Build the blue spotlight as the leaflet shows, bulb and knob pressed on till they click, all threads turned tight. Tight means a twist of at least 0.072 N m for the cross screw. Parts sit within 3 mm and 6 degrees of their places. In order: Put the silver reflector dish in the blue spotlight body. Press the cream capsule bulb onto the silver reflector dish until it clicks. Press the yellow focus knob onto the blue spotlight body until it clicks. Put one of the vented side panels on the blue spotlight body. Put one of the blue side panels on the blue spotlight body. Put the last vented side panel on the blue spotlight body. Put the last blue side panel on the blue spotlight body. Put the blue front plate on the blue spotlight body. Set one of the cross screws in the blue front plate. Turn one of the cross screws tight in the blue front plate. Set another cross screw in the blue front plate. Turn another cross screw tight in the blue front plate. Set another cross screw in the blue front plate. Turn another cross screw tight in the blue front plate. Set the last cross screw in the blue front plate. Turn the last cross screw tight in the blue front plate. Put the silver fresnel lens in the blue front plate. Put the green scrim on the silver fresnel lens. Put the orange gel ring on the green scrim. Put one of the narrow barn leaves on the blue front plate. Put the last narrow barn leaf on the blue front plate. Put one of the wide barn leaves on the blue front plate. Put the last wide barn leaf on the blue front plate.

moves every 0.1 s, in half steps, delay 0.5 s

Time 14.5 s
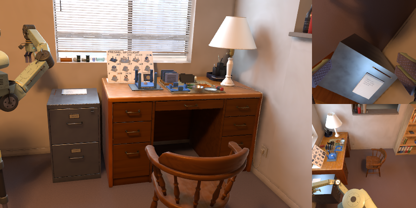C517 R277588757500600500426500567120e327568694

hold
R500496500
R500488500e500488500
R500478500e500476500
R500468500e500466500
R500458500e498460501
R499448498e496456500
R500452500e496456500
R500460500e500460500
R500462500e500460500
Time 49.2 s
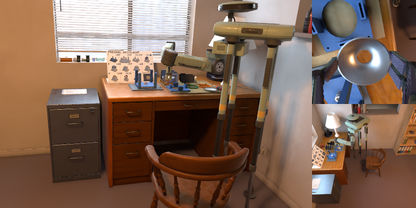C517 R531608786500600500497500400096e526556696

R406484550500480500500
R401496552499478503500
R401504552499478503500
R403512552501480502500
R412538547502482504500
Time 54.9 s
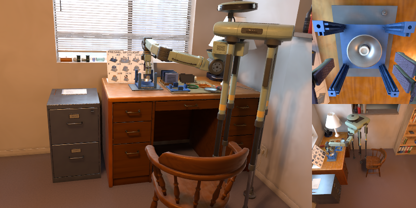C517 R487601811500600501527501404114e519552727

R600512555499500498460
R597512554499500498460
R597512554500500500463
R597512554
R597512554
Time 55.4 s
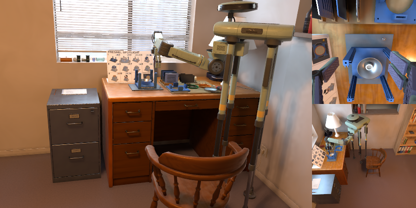C517 R508592822500600500527500404095e521546734

R596512552501502497500
R599510553
R597510554
R597512554
R597512554
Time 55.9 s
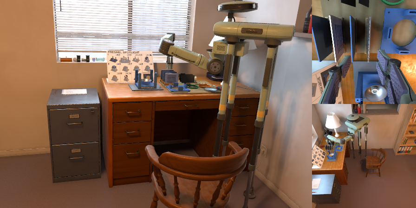C517 R535595838499600500527500404050e523545749

R597512554
R596512552
R594510553
R596514552
R583532545
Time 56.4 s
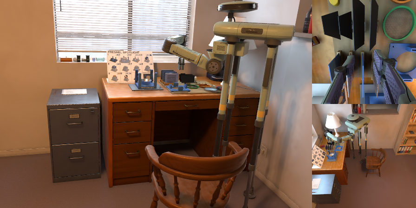C517 R561598852500600500526499403040e529544768

R567550535
R538554521
R514548511
R504528503
hold
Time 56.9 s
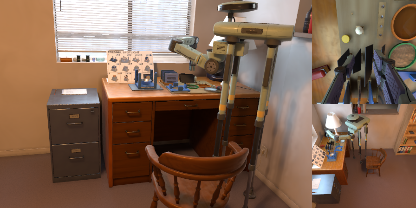C517 R588602867500600499526499403040e542545789

R499500498
hold
R498502501
R500516500
R500532500
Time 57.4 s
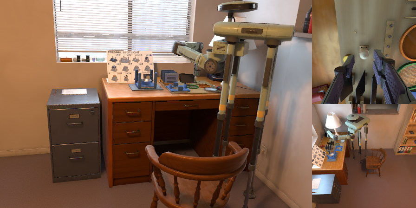C517 R598614873500600500526500403040e548551797

R500540500
R500536500
R499522498
hold
hold
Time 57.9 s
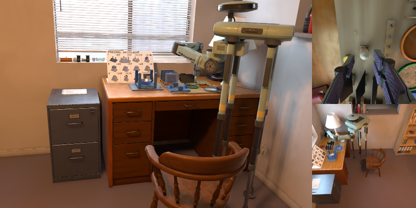C517 R597615873500600500526500403040e547552797

R501500502500502500460
hold
R500500500
hold
hold
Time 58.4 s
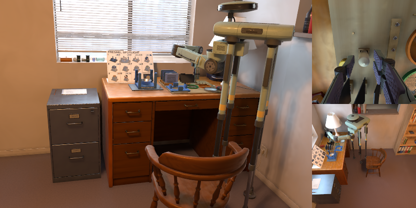C517 R597622872500600500526500403040e547555798

hold
hold
hold
hold
hold
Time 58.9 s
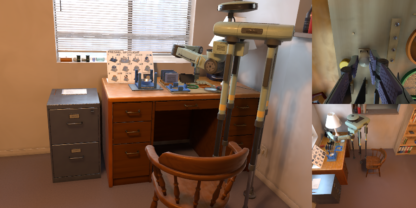C517 R597622873500600500525500403021e547555798

R500486500
R500468500
R500452500
R499440498
R497420499
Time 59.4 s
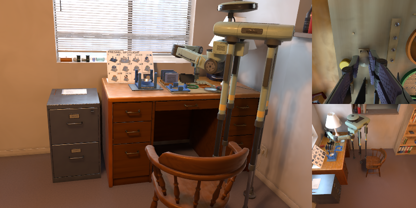C517 R597622873500600500525500403020e547555798

R494408496
R475408486
R453416474
R429442462
R414470454
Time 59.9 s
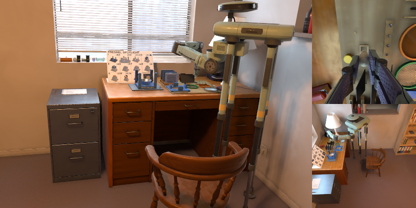C517 R597610872501600500525500403020e547551797

R408492450498498501500
R408500450
R407502449
R404502448
R407502449
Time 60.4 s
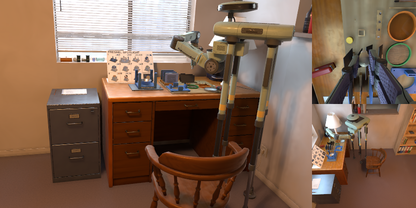C517 R585589866500600501525500403020e544540788

R408502450
R407502449
R407502449
R406502447
R407502449
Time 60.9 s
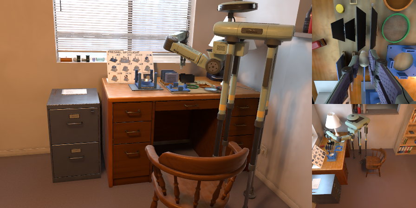C517 R559589851500600500526500403020e531541769

R408502450
R404502448500498500500
R407502449
R407502449
R408502450
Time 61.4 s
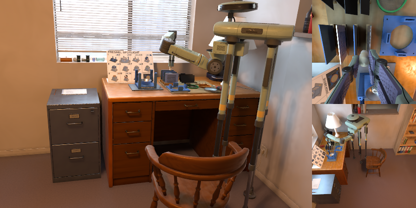C517 R534590837500600500526500403020e523543750

R405504450
R409516450
R416534453
R435556466
R458570479
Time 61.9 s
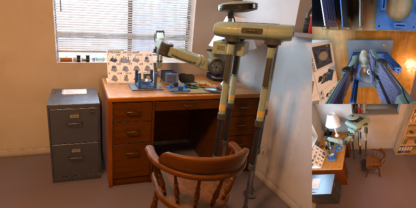C517 R511590824501600500527500404020e521547736

R479568490
R494552496
R500526500
R500508500
hold
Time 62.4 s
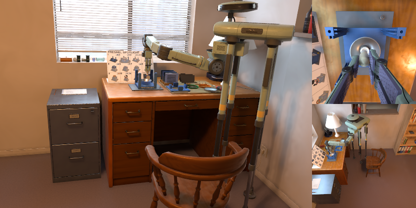C517 R487600811501600500527500404020e519552728

hold
R500502500
R500506500
R500510500
R500510500
R500510500
R502510499
